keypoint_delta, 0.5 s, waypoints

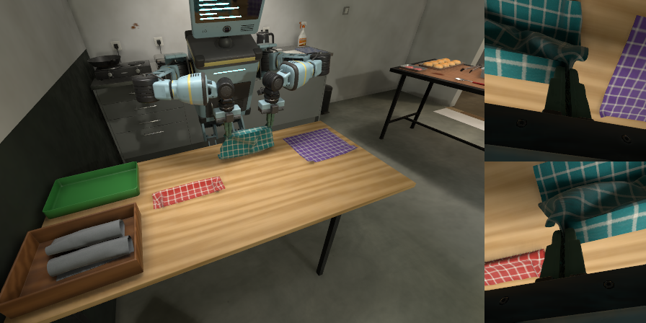R -83 515 933, -2 100 4, 94 0 33, 2. L 114 517 1011, -2 100 6, 94 0 34, 3. Base. Camera 681, -2 59 81, 100 4 0

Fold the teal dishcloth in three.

R489520534504501502496501499 L488520533505501502497501499 B500500500
